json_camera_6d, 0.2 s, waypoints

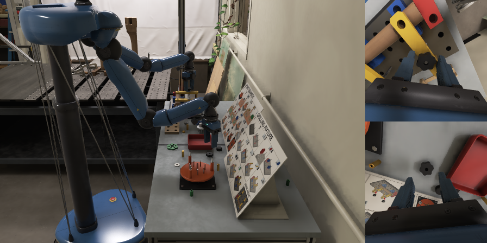R 139 105 1509, 2 91 41, -51 -35 79, 51. L 45 -229 2127, 1 91 41, 71 -30 64, 46. Base. Camera 798, 0 -91 -41
{"right": {"position": [0.139, 0.105, 1.509], "rotation": [-0.861, 0.226, -0.455, -0.508, -0.346, 0.789], "gripper": 0.051}, "left": {"position": [0.045, -0.229, 2.127], "rotation": [-0.707, -0.289, 0.646, 0.707, -0.297, 0.642], "gripper": 0.046}, "base": [0.000, 0.000, 0.000]}

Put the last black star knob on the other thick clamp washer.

{"right": {"position": [0.139, 0.105, 1.509], "rotation": [-0.861, 0.227, -0.455, -0.508, -0.346, 0.789], "gripper": 0.051}, "left": {"position": [0.045, -0.230, 2.127], "rotation": [-0.956, -0.117, 0.268, 0.292, -0.398, 0.869], "gripper": 0.046}, "base": [0.000, 0.000, 0.000]}
